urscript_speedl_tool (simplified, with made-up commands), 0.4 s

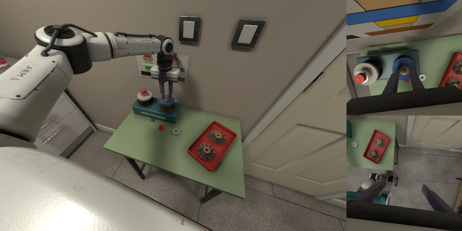R 383 173 34, 0 100 0, 93 0 -38, 128. L -35 406 503, 0 100 0, 95 0 -31, 32. Base. Head 22 48. Camera 546, 0 74 67, 100 0 0

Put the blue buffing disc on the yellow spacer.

right: speedl(in_tool([0.000, 0.000, 0.000, 0.00, 0.00, 0.00]), a=5)
right: rq_move(0)
left: speedl(in_tool([0.000, 0.000, 0.003, 0.00, 0.00, 0.00]), a=5)
left: rq_move(138)
set_base([0.000, 0.000, 0.000])
set_head([0.00, 0.00])
